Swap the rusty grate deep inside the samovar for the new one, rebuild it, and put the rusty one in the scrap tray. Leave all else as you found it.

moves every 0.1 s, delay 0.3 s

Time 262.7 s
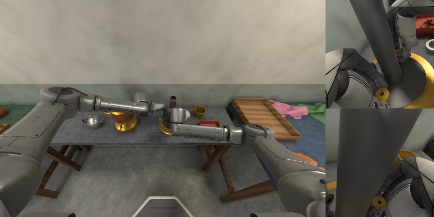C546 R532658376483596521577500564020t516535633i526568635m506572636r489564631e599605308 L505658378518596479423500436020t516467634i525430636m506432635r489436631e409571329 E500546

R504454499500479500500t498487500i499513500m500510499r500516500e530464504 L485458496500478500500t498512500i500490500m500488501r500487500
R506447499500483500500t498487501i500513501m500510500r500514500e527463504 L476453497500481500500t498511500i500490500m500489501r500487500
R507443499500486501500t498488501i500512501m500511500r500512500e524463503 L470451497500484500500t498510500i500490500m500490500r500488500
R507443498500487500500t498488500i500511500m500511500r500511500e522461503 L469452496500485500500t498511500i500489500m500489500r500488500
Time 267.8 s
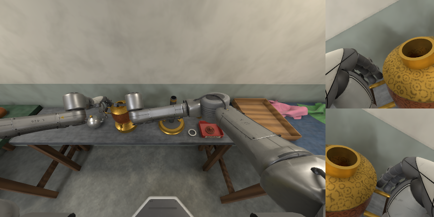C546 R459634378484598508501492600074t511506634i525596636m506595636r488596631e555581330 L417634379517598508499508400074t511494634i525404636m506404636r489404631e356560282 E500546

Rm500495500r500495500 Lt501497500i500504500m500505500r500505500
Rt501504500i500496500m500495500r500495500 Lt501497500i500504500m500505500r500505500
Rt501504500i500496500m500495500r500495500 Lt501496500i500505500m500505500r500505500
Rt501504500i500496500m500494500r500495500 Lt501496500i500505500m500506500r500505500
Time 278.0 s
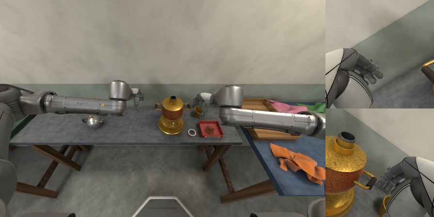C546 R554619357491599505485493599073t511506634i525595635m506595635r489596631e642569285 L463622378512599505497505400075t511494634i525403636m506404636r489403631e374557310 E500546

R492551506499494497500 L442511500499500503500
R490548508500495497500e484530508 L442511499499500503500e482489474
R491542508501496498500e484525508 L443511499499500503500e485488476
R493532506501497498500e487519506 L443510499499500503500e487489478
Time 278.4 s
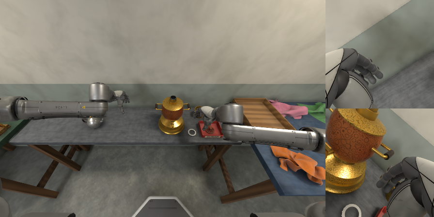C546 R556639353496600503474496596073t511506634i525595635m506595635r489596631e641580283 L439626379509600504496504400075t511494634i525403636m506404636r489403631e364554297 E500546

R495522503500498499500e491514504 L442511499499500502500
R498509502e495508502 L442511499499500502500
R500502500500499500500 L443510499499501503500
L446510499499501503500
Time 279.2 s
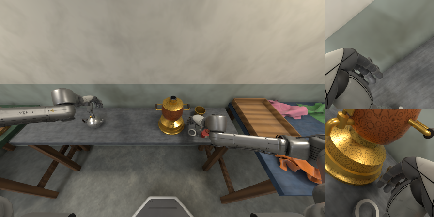C546 R552657357500600503467497594073t511506634i525595635m506595635r489596631e636589285 L395636380502600500495501400075t511494634i525403636m506404636r489403631e355547282 E500546

hold
hold
hold
R500505498t500502500r500498500
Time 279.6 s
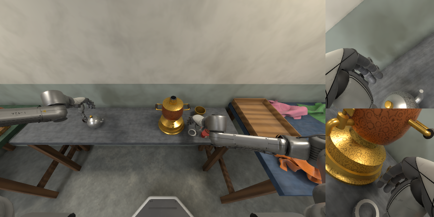C546 R553657357500600503467497594073t511506634i525595635m506595635r489596631e636589285 L383639380500600500495500400075t511494634i525403636m506404636r489403631e354547280 E500546

R500511498t500507500i499496500m500498500
R501517498500501501500t500502500i500499500m500499500r500499500
R501519498t500505500i500497500m500498500r500499500
R501518499t500498500i500501500
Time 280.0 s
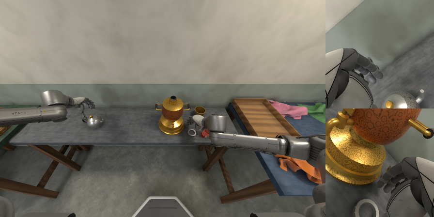C546 R552658357500600503467497594073t511507634i525595635m506595635r489596631e636589285 L383638380500600500495500400075t511494634i525403636m506404636r489403631e354547280 E500546

R500514499
R500507499i500501500
hold
R501500499
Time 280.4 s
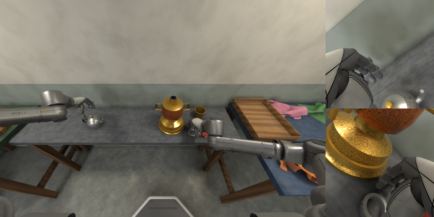C546 R553666356499600503468497595067t512511634i525593636m506593635r489594631e634595283 L383638380500600500496500400075t511494634i525403636m506404636r489403631e354547280 E500546

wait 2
Rt500499500
Rt501503500i500497500m500497500r500497500 Lt499504500i500496500m500495500r500495500
Rt501505500i500495500m500495500r500495500 Lt499508500i500493500m500492500r500492500
Lt498510500i500490500m500489500r500490500
Rt501505500i500495500m500495500r500495500 Lt498511499i500490499m500489499r500490500
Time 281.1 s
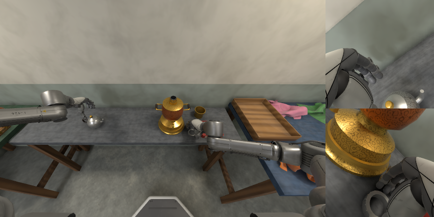C546 R552667356499600503468497595068t512509634i525593636m506593635r489593631e633596283 L383638380500600500496500400076t511495634i525402636m506403636r489402631e354547280 E500546

Rt501505500i500495500m500495500r500495500 Lt499508499i500492500m500491500r500491500
Ri500495500m500495500r500495500 Lm500495500
Rt501505500i500495500m500495500r500495500 Lm500498500
Ri500495500m501500500r500495500
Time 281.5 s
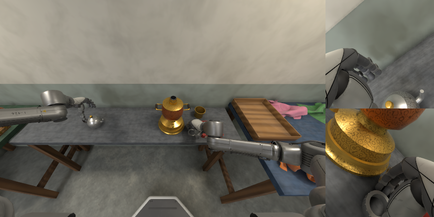C546 R553667356499600503468497595057t512513634i525586636m506586635r489587632e633596283 L383638380500600500496500400103t509508633i525389635m506389635r488389632e354547280 E500546

Rt501505500i500495500r500495500
Ri500495500r500495500
Rt500501500i500499500m500499500r500496500
Rt500509499i500496499m500497500
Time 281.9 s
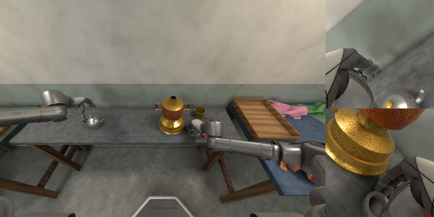C546 R553667356499600503468497595051t513516634i525581636m507584635r489581632e633596283 L383638380500600500496500400104t509510633i525389635m507387635r488387632e354547280 E500546

Rt501517498i499492498m499495499
Rt501521497i499489498m500494499
R501495499501499500500t501520497i499489498
R501487499501498500500t501521497i499487498m500493499r500498500
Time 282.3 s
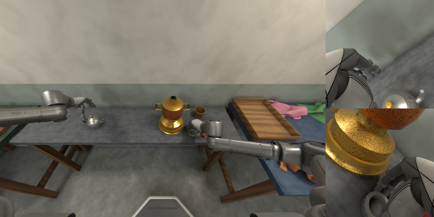C546 R553667356499600503468497595048t513517634i525580635m507582635r489577632e633596283 L383638380500600500496500400104t509510633i525389635m507387635r488387632e354547280 E500546

R502473499500494500500t501520496i499486497e509475507
R503459497500487500500t501520496e516457509
R505447495500480500500t501520496i498486497
R506442493500477500500t501520496
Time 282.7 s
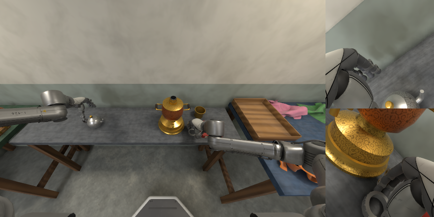C546 R553662356499600503464497593046t513519634i526580636m507582635r489575632e635592283 L383638380500600500496500400104t509510633i525389635m506387635r488387632e354547280 E500546

R506439494500476500500t501520496
R506440494499476500500t501520496
R503439496499475500500t501520496
R498440499499472500500t501520496 L500499499
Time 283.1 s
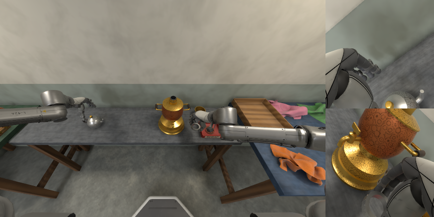C546 R555640354499600503438497579046t513519634i525580635m507582635r489575631e643567285 L383638380500600500496500400104t509510633i525389635m506387635r488387632e354547280 E500546

R490444506499470500500t501520496
R480449513499468500500t501520496
R468457520500467500500t501520496
R459466525500467500500t501520496
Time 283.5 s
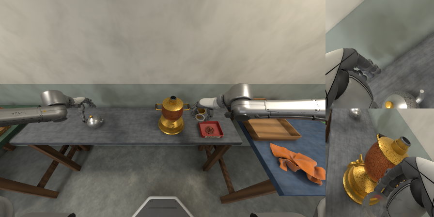C546 R555620353498600502416498554046t513519634i525580635m507582635r489575631e644546287 L383638380500600500496500400104t509510633i525389635m506387635r488387632e354547280 E500546

R455474528499467500500t501520496
R453477530499468501500t501520496
R454480529500469501500t501520496e440513551
R456483528500471500500t501520496e435508545
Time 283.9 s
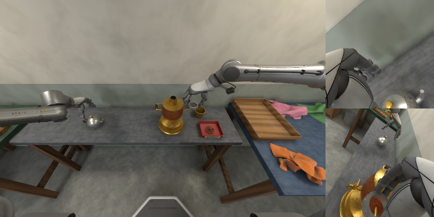C546 R542605362498600501401498511046t513519634i525580635m507582635r489575631e633535301 L383638380500600500496500400104t509510633i525389635m507387635r488387632e354547280 E500546

R465492521500477500500t500520496
R479504512501486500500t500520496
R493510504501494500500t500520496
R500506501t500520496
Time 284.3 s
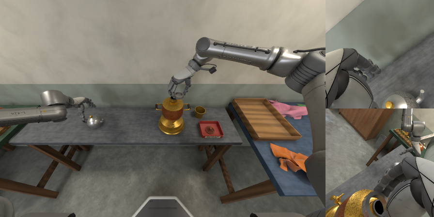C546 R522597375497600498406497466046t513519634i525580635m507582635r489575631e605539324 L383638379500600500496500400104t509510633i525389635m506387635r488387632e354546279 E500546

Rt500520496
R501499499t500520496
Rt500520496
Rt500520496
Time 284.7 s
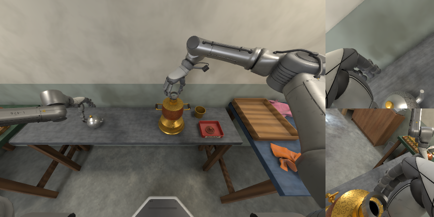C546 R519600377497600499408497460046t513519634i525580635m507582635r489575631e601542327 L383638379500600500496500400104t509510633i525389635m507387635r488387632e354546279 E500546

Rt500520496
R501503499501499500500t500520496
R501507498t500520496
R501510498501500500500t500520496
